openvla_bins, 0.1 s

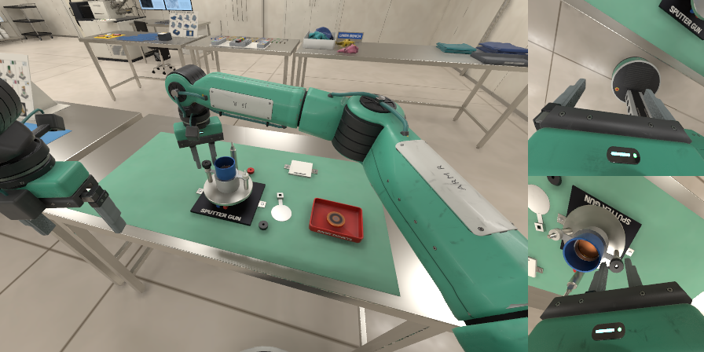R -163 -40 585, 0 75 67, -93 24 -27, 32. L -307 83 347, 0 74 68, 100 -2 3, 110. Camera 503, 0 -74 -68

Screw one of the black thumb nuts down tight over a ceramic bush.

128 128 128 128 128 128 6 128 128 128 128 128 128 255
